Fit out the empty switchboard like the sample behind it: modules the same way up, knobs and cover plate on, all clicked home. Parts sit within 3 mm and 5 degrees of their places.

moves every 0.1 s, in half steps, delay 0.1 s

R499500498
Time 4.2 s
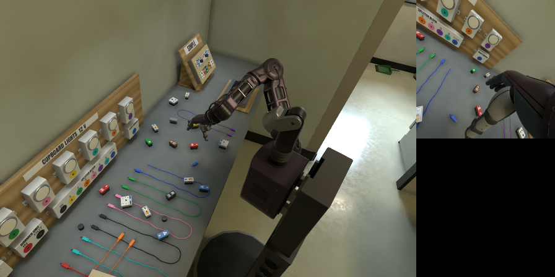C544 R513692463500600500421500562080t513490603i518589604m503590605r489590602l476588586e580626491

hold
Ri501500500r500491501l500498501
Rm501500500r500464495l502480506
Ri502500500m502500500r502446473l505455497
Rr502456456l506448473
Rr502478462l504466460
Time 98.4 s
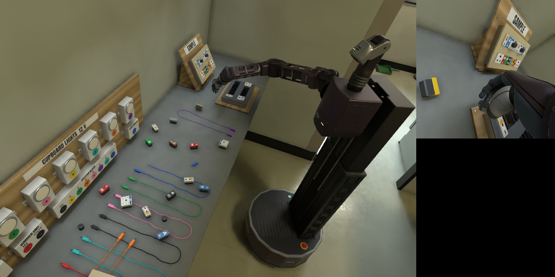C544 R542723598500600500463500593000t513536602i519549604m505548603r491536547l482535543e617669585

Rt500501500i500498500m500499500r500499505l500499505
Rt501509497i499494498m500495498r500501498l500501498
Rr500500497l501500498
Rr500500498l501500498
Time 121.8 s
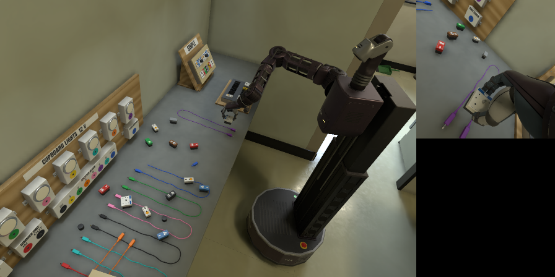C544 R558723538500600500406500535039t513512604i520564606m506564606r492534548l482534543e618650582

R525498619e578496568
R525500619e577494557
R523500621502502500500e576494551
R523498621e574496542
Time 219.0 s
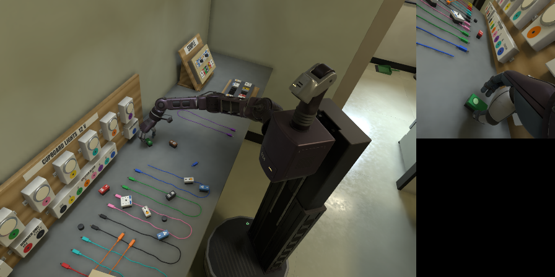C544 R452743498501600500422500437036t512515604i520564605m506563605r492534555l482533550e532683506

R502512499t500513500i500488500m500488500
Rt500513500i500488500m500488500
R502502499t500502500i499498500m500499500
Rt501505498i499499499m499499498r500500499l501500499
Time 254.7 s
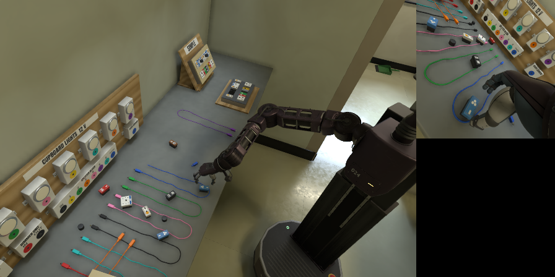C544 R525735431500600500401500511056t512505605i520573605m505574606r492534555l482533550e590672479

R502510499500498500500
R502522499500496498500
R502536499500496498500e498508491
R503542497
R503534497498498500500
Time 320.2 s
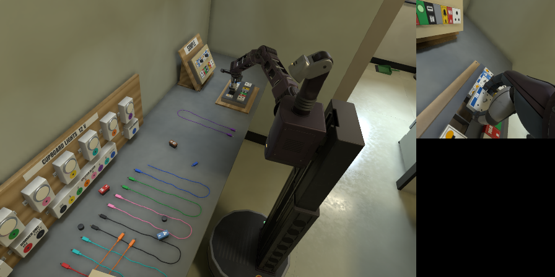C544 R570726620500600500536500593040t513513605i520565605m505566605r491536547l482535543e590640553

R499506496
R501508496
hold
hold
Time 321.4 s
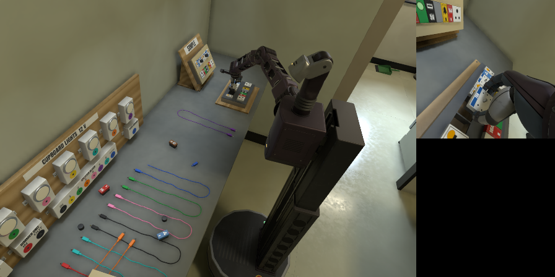C544 R569726620500600499537500593040t513513605i520565605m505566605r491536547l482535543e590640553

hold
hold
R500500498500500498500
R499502498
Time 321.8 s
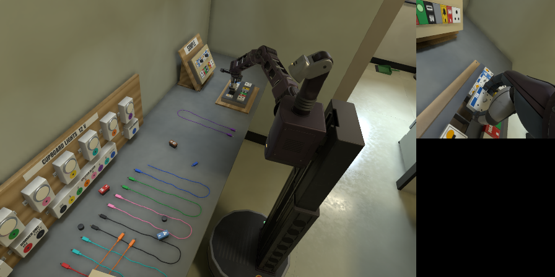C544 R569726620501600499537500593040t513513605i520565605m505566605r491536547l482535543e590640553

R499506496
R499508496500500500500
hold
hold
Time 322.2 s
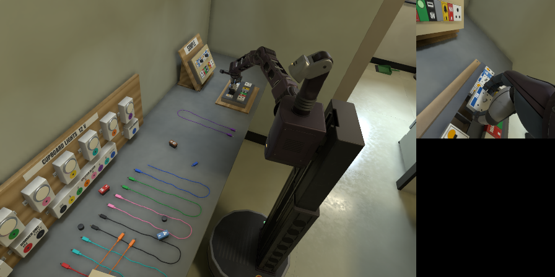C544 R569728620501600499537500593040t513513605i520565605m505566605r491536547l482535543e589641553

hold
R501494496
R501490496
R500486498
R500486498
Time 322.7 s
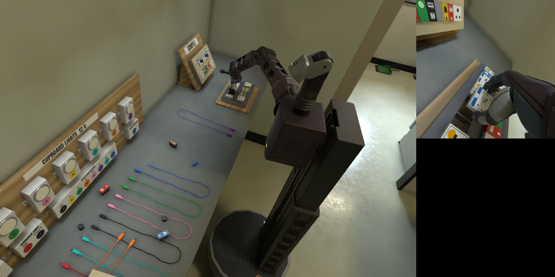C544 R569726620501600499537500593040t513513605i520565605m505566605r491536547l482535543e589640553

hold
hold
hold
R503500497
R503504495
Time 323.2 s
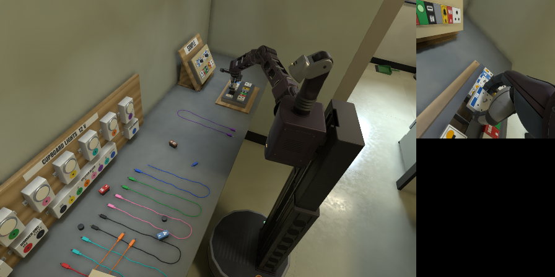C544 R569725620501600499537500593040t513513605i520565605m505566605r491536547l482535543e590640553

R505510495e507514504
R503514495e503518505
R503512497e503516503
R501504496e500506500
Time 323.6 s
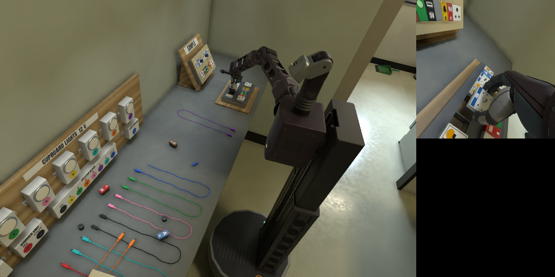C544 R570728620501600499537500593040t513513605i520565605m505566605r491536547l482535543e590642553

Re504504501
hold
hold
hold
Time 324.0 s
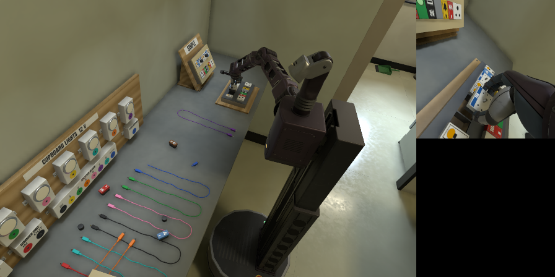C544 R570728620501600499537500593040t513513605i520565605m505566605r491536547l482535543e591642553

R501494496
R501488496
R501486496
R501488496
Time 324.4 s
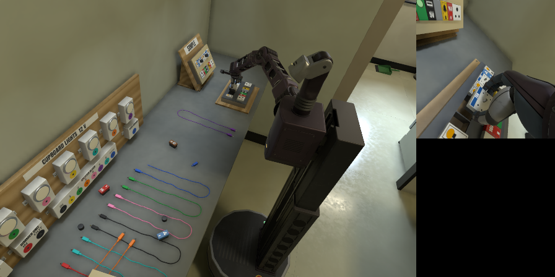C544 R570727620501600499537500593040t513513605i520565605m505566605r491536547l482535543e592641553

hold
R500496498
hold
hold
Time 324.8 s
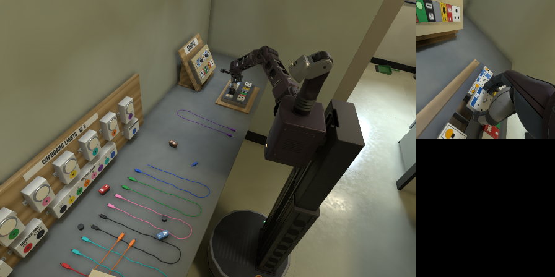C544 R570726620501600499537500593040t513513605i520565605m505566605r491536547l482535543e592640553

hold
R499500496
R499502498
R497504497
R497506497
R499504498t502513498m499495499
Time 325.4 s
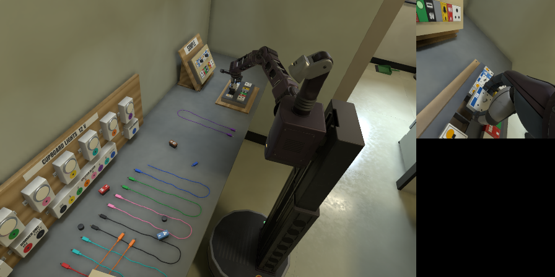C544 R569727620501600499537500593040t513513605i520565605m505566605r491536547l482535543e591642553

hold
hold
R501492496
R501488496
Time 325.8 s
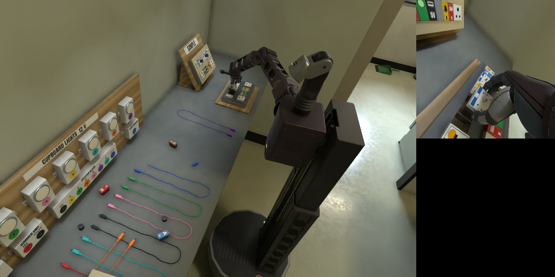C544 R569727620501600499537500593040t514513605i520566605m505566605r491536547l482535543e591642553

R501488496
R501488496
hold
hold
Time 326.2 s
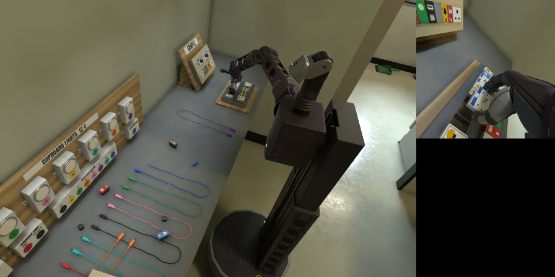C544 R569725620501600499537500593040t514513605i520566605m505566605r491536547l482535543e592640553

hold
R502500499t500513498
R503504497500498500500
R505512497500496500500
R505516495
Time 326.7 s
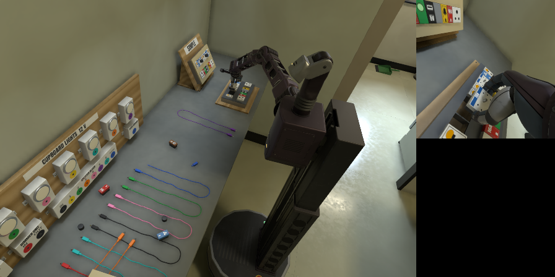C544 R570727620501600499535500594040t513513605i520566605m505566605r491536547l482535543e592641553

R503512497500498500500
hold
hold
hold
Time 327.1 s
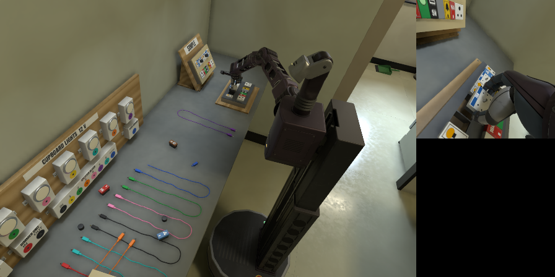C544 R570729620502600499534500594040t513513605i520566605m505566605r491536547l482535543e591642553

R501494496
R501490496
R501488496
R503488497
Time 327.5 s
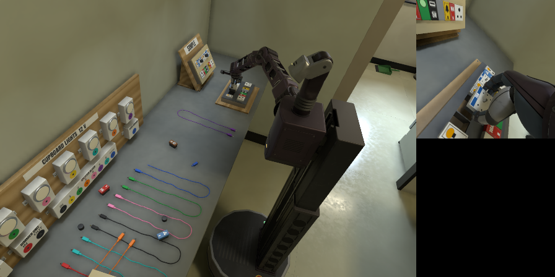C544 R570727620501600499535500594040t513513605i520566605m505566605r491536547l482535543e592641553

hold
hold
R499496498
Rt499513498
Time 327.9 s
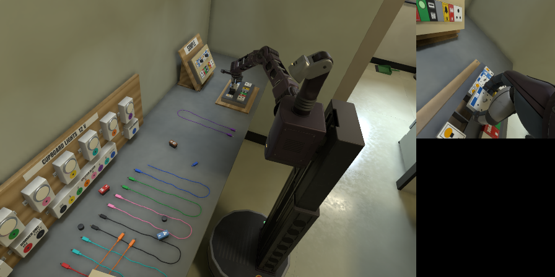C544 R570726620502600499535500594040t513513605i520566605m505566605r491536547l482535543e593641553

hold
R501498496
hold
R504496499
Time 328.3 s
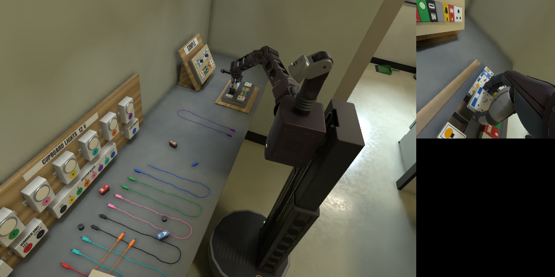C544 R570726620502600499534500594040t512513604i520565605m505566605r491536547l482535543e592641553

R509488504
R520478511500502500500
R529468517500504500500
R540462520500506500500t502513498
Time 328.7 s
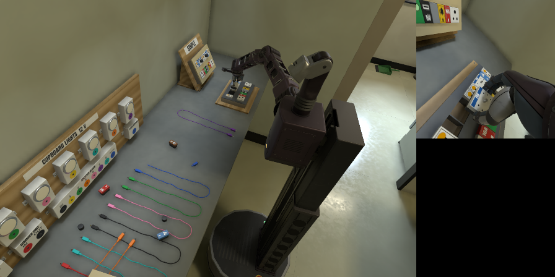C544 R574722623501600499536501593040t512513604i520565605m505566605r491536547l482535543e596640554

R550462522500506500500e546500505
R557468520500506500500e559508504
R558476516502508500500e561518504
R555486509502508500500e557520501
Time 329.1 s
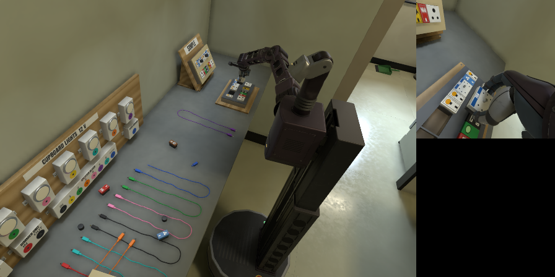C544 R586716628501600499541501591040t512513605i520566605m505566605r491536547l482535543e607641554

R547498503502506500500e553530500
R536508496e548538499
R523516491500502500500e536544496
R507522487e523542499
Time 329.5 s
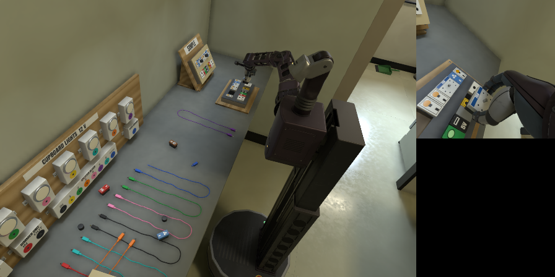C544 R592718628500600499543501590040t512513605i520566605m505566605r491536547l482535543e617647554

R492530482e515544497
R475534477502498500500e509554496
R458532478502494500500e499560498
R446526477502492500500e488556497
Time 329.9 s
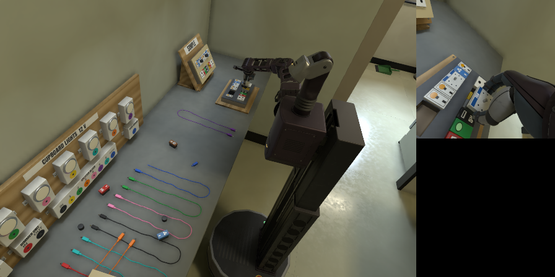C544 R588725625500600500542500591040t512513605i520566605m505566605r491536547l482535543e619657553

R440518477500492500500e478550497
R441512480500494500500e474542496
R444504485500494502500
R452500486501494502500
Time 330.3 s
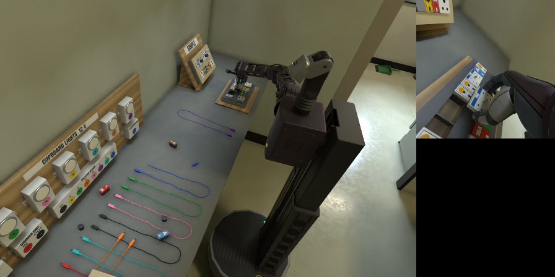C544 R574728621500600500537500593040t512513605i520566605m505566605r491536547l482535543e614665553

R465498490502494500500
R477498492
hold
R497498497
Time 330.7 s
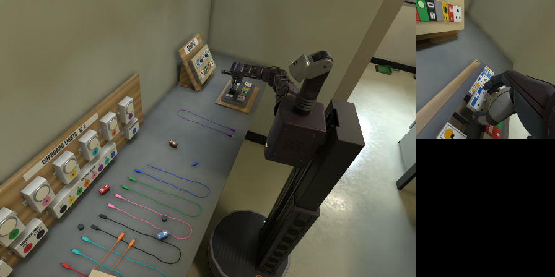C544 R570727620500600500535500594040t512513605i520566605m505566605r491536547l482535543e612668552

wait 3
R499500498
R499502498498502500500
R497508497499504498500
R497514497499504498500
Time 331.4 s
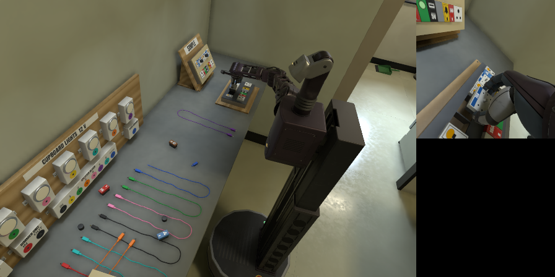C544 R570728620500600499535500593040t512513605i520566605m505566605r491536547l482535543e610669552

R497520497
R499522498
R500520498
R500516498
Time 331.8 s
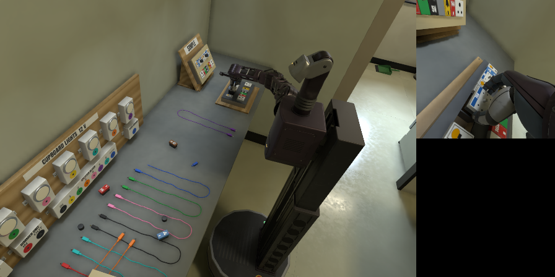C544 R569733620501600499537501593040t512513605i520566605m505566605r491536547l482535543e608672551

R500510498
R500506498
hold
hold
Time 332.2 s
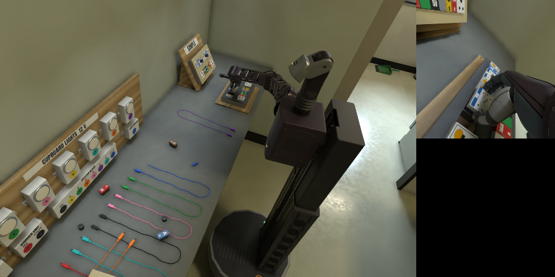C544 R569735620501600499537500593040t512513605i520565605m505566605r491536547l482535543e607674551

hold
Rt502510499i499495500m500496500
R501500496t501503500i500498500m500499500
Rt500499500i500501500m500501500
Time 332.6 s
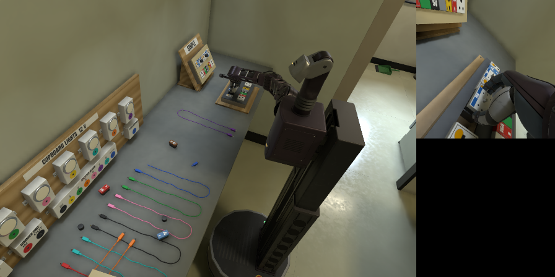C544 R569735620501600499537500593040t513513605i520566606m505566606r491536547l482535543e607674551

R500498498t499497500i500503500m500503500
R500490498t499496500i500505500m500505500
R500474498
R499464496t500507500i500493500m500493500r500498509l501498508
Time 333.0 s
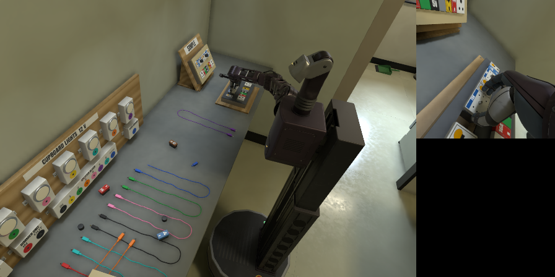C544 R569733620501600499537500593048t512509605i520570606m505570605r491536547l482535543e608672551

R499472496t500513500i500488500m500488500
R499490496502500500500m500488500r500499507l500499506
R500500498t500509500i500491500m500491500
R500502498502500500500t501504499i500496499m500497499
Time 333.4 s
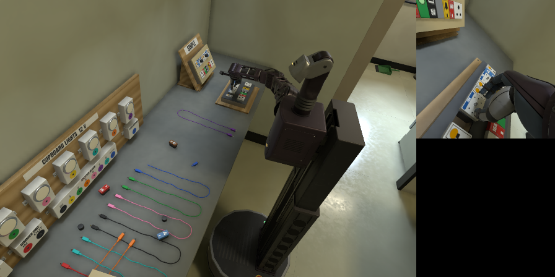C544 R569730620501600500537500593024t512521605i520558606m505558606r492534555l482533550e609671552

R499502496502500500500t500504500i500495500m500495500
Rt500503499i500498499m500498499
R501500496502500500500t500507498i499496499m500496499r500500498l501500499
R501502496t500501500i500499500m500499500r500500501l501500500
